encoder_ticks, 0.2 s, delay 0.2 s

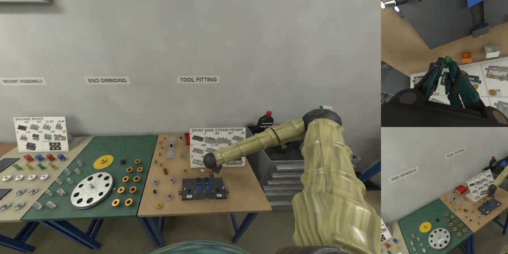R joints 101 56 45 126 -132 -79 -41, 600 -362 956, 29 -42 -86, 83 55 1, 15. Torso joints 837. Base. Head -17 36. Camera 135 -26 1701, 78 -24 -58, -29 -96 0
3202,2683,2558,3486,551,1149,1577,15,837,0,0,2048,1853,2453

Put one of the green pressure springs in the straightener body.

3151,2626,2648,3413,774,1038,1871,8,835,0,0,2048,1855,2453
